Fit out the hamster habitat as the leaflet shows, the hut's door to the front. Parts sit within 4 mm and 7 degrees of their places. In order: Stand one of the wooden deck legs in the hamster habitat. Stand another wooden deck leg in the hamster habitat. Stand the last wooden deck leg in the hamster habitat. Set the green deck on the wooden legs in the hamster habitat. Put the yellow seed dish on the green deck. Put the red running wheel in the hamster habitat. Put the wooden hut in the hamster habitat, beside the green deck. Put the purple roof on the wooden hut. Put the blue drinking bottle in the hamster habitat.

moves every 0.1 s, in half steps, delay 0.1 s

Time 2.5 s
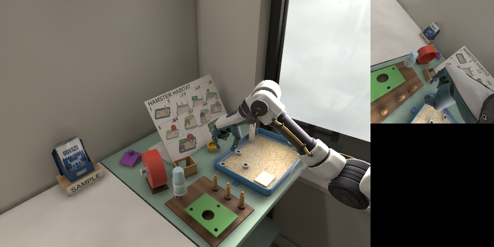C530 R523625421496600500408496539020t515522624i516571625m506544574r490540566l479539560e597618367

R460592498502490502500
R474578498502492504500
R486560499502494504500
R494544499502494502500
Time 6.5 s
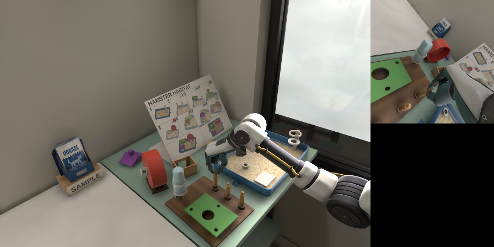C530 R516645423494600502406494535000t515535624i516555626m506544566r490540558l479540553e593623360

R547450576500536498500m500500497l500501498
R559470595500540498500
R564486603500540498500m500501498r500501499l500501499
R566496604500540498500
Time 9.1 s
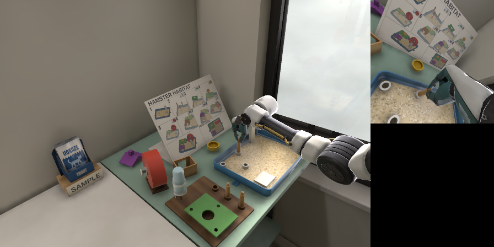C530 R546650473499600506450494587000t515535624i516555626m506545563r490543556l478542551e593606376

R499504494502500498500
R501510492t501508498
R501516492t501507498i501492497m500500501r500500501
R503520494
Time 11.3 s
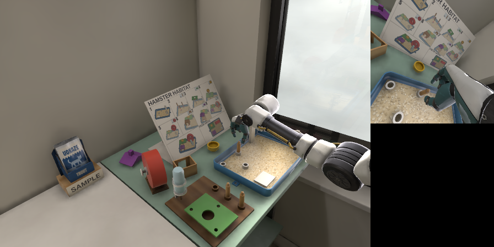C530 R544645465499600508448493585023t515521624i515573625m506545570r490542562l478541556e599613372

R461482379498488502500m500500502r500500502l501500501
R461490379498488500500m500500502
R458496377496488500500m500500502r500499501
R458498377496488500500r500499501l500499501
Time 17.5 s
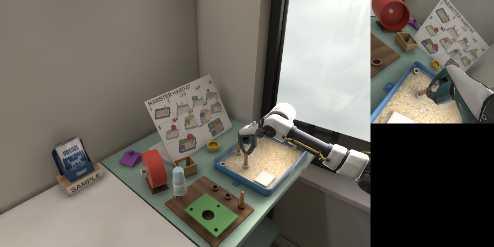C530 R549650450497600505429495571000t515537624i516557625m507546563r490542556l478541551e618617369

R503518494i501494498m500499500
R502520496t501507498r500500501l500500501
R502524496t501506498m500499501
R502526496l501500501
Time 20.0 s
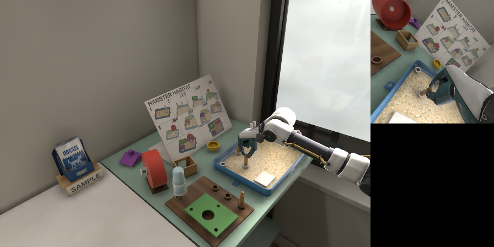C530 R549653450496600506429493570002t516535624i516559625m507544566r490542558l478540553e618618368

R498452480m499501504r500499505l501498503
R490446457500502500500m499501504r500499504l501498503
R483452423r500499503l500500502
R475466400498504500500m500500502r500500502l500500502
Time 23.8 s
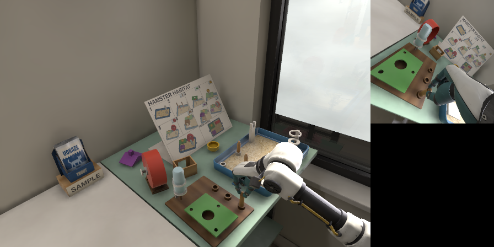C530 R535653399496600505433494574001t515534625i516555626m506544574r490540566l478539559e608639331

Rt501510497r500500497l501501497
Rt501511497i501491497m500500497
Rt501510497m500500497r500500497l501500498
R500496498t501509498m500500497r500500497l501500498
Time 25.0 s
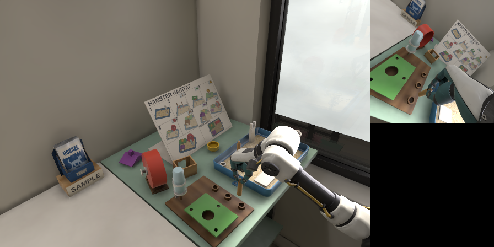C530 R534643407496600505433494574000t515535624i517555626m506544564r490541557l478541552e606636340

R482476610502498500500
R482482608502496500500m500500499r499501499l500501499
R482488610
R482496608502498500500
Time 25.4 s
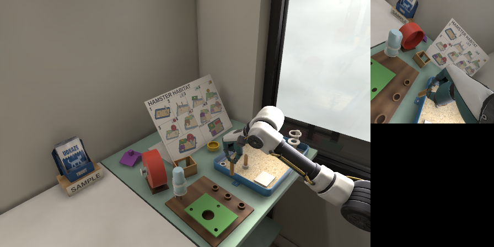C530 R530639431497600504431495572000t515535624i517555626m506545563r490542556l478542551e600624360

R484506604502498500500
R486516590
R489526573502498500500
R490532547
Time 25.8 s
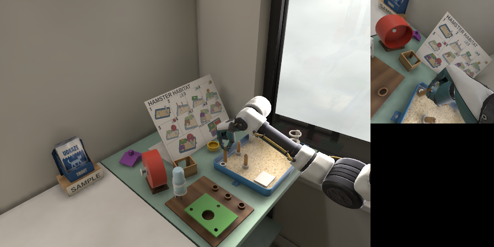C530 R527642450497600504430495572000t515535624i517555626m506545562r490542556l478542551e591615368

R494534527502498500500
R497526508
hold
hold
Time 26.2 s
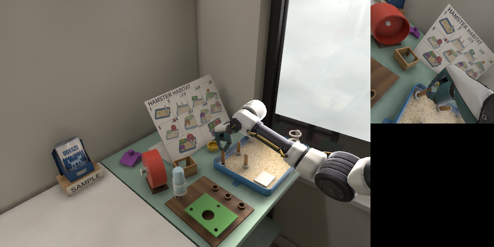C530 R526647454497600504430495571000t515535624i517555626m506545562r490542556l478542551e589613369

hold
hold
R500498496504500500500
R500502496
R500506496504500500500t503509498r500501500
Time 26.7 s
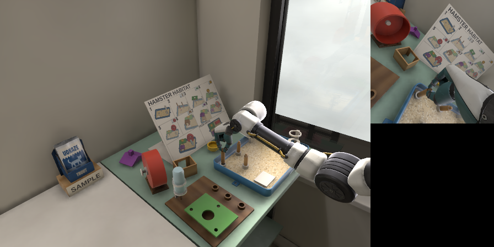C530 R526648453497600506430494571000t515535624i517555626m506545562r490542556l478542551e589614368

R502506496
R502506496
R502504498
R500502498
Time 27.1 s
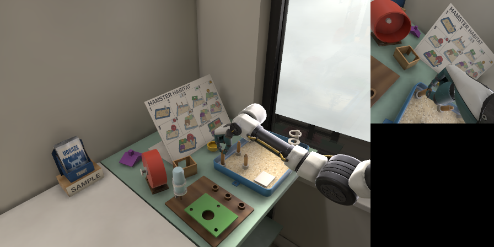C530 R526650453497600507430493571000t516535625i517555626m506545562r490543556l478542551e589614368

hold
hold
R502496498
R500492498502500498500
R500490498502500496500
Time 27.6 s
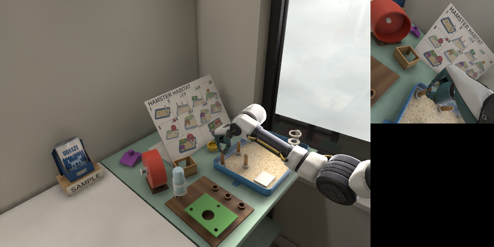C530 R526650453497600507430493571000t516535625i517555626m506545562r490543556l478542551e589614368

R498488496501500494500
R499492494
R499500494
R502504496
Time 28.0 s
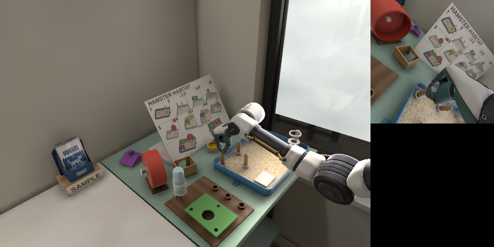C530 R526649453500600508430495571000t516535625i517555626m506545562r490543556l478542551e588614368

R502504498t501509497
hold
hold
hold
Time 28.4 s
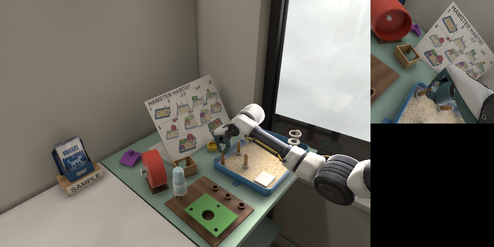C530 R526650453500600508430495571000t516535625i517555626m506545562r490543556l478542551e588614367

hold
hold
R502498498
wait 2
R501504494
R503510492t500508497i501492497m500500501l500500501
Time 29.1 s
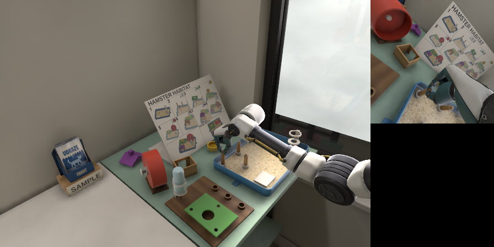C530 R526650453500600508430495571000t516535625i517555626m506545562r490543556l478542551e588614367

R503516492
R501518494500500498500t500507498i501493498r500500501l501500501
R502522496m500500501
R502524496
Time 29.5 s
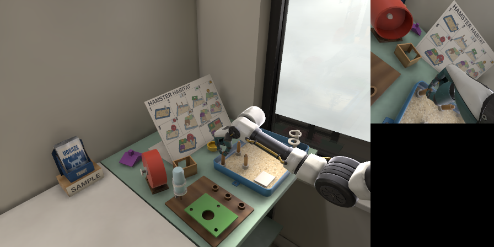C530 R526652453501600508430494571000t515535624i517554626m506545563r490543557l478542551e588615367

R504528496
R503528494m500500501l500499501
R503524494
hold
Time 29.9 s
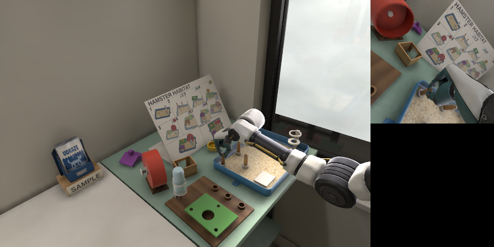C530 R526654453500600509430494571000t515535624i517554626m506545565r490543557l478541552e588615366

R503520494498500498500
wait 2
R504506496500500498500t501503499i500497499
R502494496t500499500i500499500
R502492498t500498500i500502500
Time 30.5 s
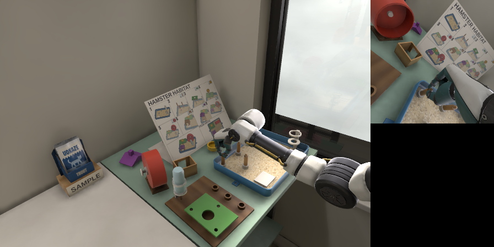C530 R526654453500600509430494571000t515536624i517555626m506545565r490543557l478541552e588615366

R502490498500500500500t500496500i500504500
R502480496t500490500i499513499m500499502r500500502l500500502
R501470492t500490500i499513499m500500502r500498504l500500503
R499460492t500496500i499508499m500498505r500500504l500499503
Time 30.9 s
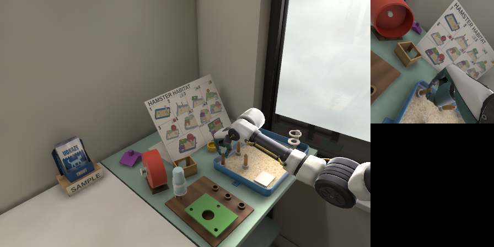C530 R527653453501600509430494571007t515531624i517560626m506545565r490543558l478541553e588615366

R499460494i499501500r500498505l500500503
R500470496m500500503
Rm500500502r500498503l501500502
Rm500500502r500500502
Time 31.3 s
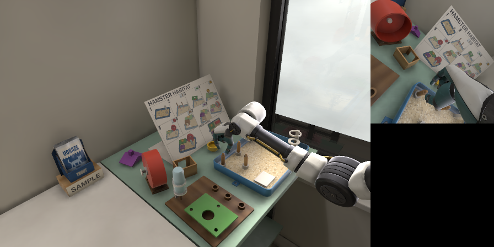C530 R527647452501600509430494571014t515526624i515568626m506543570r490541564l478540557e589615367

Rm500500502
Rm500500502r500500501l500500501
Rt500499500i500502500m500500502
Rt500491502i501511502m499501513
Rt499477502i501524502m498513534
Rt500468499i504531499m497541547l501499501
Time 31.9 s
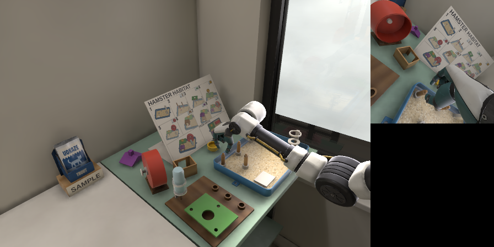C530 R527646452501600509430494571023t515521625i516575627m506543581r490540566l478540559e589615367

Rt500471497i507526497m500554539
Rm502549517
Ri504506498m503528502
hold
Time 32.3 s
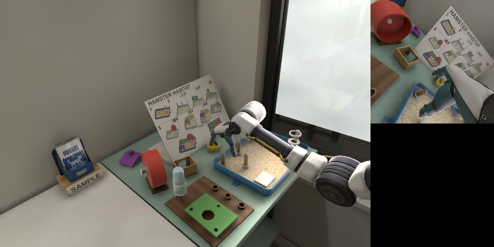C530 R527647452501600509430494571096t515489623i522604625m506599626r490540566l479539559e589615367

hold
Ri501503499m500501500
R499492488500494500500t500511501i501490500m500487500
R495490472500482500500
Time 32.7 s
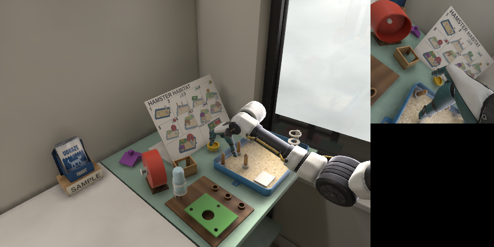C530 R526646452500600509429494570096t515491624i524601626m507603625r490540566l479539559e589615367

R491488451500466498500t500514500i500490499m500488500
R486490431498452498500t500503500i500502499m500499500
R482492419498442496500t500508500i500498500m500496500r500501498l500500498
R482496413496438496500t500504500m500498500r500501500l500499500
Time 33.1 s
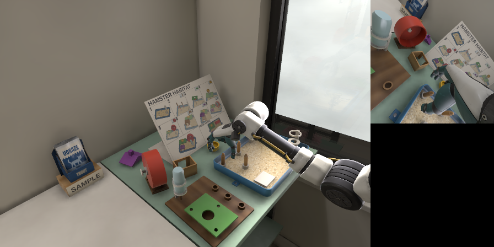C530 R524645443500600509415495552077t515502624i524593625m507593625r490540566l479539559e592617366

R481498409496438496500t500509500i500494500m500496500r500500498l500500499
R479500408496438498500t500499500i500498500r500500501l500500501
R479504408496436498500m500499500
R479508408496436498500
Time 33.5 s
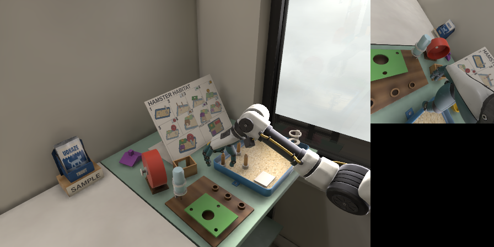C530 R520646424498600506400498509068t515506624i524589625m507589625r490540566l478539559e595620364

R479510410496436496500
R479514410496436496500
R480518413496438496500
R482524419496440496500
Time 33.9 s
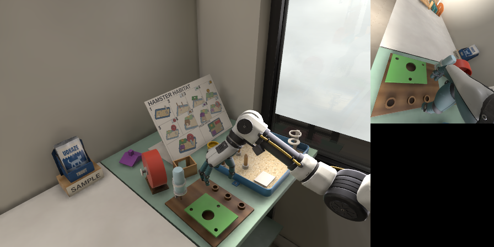C530 R517648409499600504404500473070t515505624i524589625m507589625r490541566l478539559e593621361

R485528429496446498500
R487532443496452498500
R492532461498462498500
R496528478498472498500
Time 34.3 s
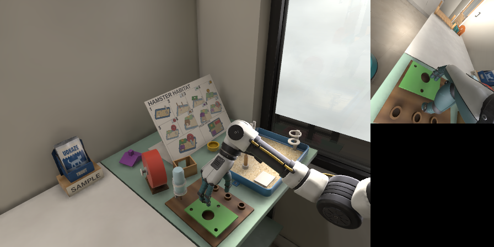C530 R514655397499600501419500442070t515505624i524589625m507589625r490541566l478539559e586622357

R499520488498482498500
hold
hold
R500496498
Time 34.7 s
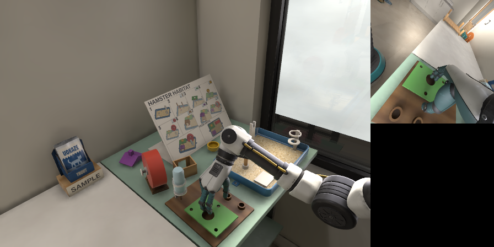C530 R514658395500600500426500433070t515505624i524589625m507589625r490541566l478539559e583621356

hold
R500498498t500505500i500495500m500495500
R500512496
R502524496t500505500i500495500m500495500
R502528496t500505500i500495500m500495500
R502520498t500505500i500495500m500495500
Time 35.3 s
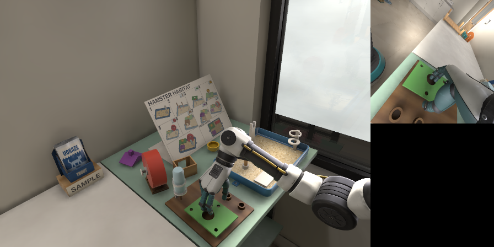C530 R514661395500600500425500433060t515509624i524584625m507584625r490541566l478539559e583621356

Rt500504500i500495500m500495500
Rt500504500i500495500m500495500
Rt500504500i500495500m500495500
Rt500504500i500495500m500495500
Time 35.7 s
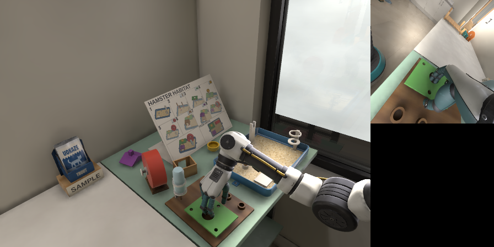C530 R514664395500600500425500434049t515514624i524578625m506578625r490541566l478539559e583622356

Rt500504500i500495500m500495500
Rt500504500i500495500m500495500
Rt500501500i500499500m500499500
Rt501511498i499496499m500496499r500500499l500500499
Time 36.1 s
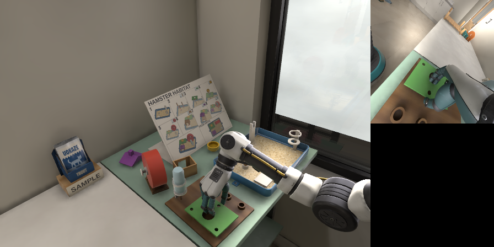C530 R514664395500600500425500433041t515517625i524573626m507573626r490541566l478539559e583622356

Rt502521496i499492498m499492497r500500497l501500497
Rt502527493i499488497m499489496
Rt502525494r500500497l501501497
Rt502526493i499486497m500487496r500500497l501501498
Rl501501498
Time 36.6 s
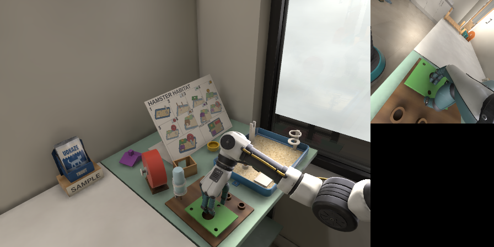C530 R514664395500600500425500433038t515519624i524572625m506572625r490541562l479540556e583622356

R502486498r500500497l500500498
R502468496
R511450491502510500500r500501497l500500498
R530436479502526500500
